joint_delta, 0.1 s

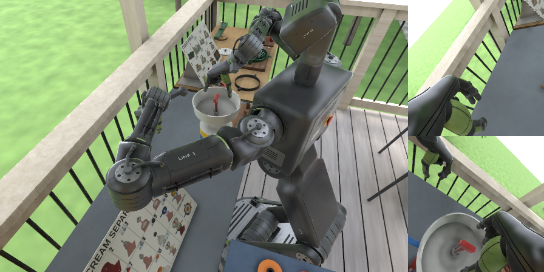R joints 101 21 -78 134 71 -97 92, 331 7 377, 0 0 -100, 95 32 0, 60, tips 15 -4 124, 15 98 126, 6 44 75, -10 40 66, -21 39 60. L joints 107 75 -104 130 67 -64 52, 423 257 311, -1 0 -100, -98 18 1, 33, tips 15 -22 124, 23 -70 125, 6 -71 125, -10 -40 66, -21 -39 60. Torso joints 446. Base. Camera -175 636 964, 47 -51 -72, -74 -67 -1

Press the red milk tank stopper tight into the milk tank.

R483504486506478511495485t500513500i500493500m500500500r500500500l500500500 L500500500500500500500501t500500500i500500500m500499500r500500499l500500500 B500500500
